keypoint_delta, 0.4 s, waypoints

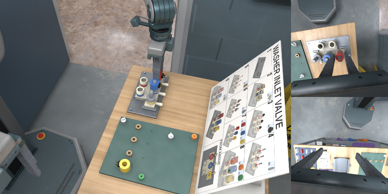R -256 538 173, 0 100 0, 36 0 93, 128. L 47 706 683, 0 100 -1, 27 1 96, 37. Camera 776, 0 78 63, 100 0 0

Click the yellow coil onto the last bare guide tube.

R500500500500500501500500501 L494462483492499501509499498
